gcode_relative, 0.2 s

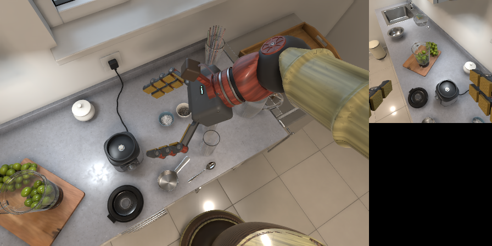R 446 -275 511, 73 28 -63, 32 -95 -4, 132. Camera 339 -102 964, 7 -39 -92, -96 -27 4

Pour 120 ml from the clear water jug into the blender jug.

G91 G1 X0.0 Y-0.1 Z-15.5
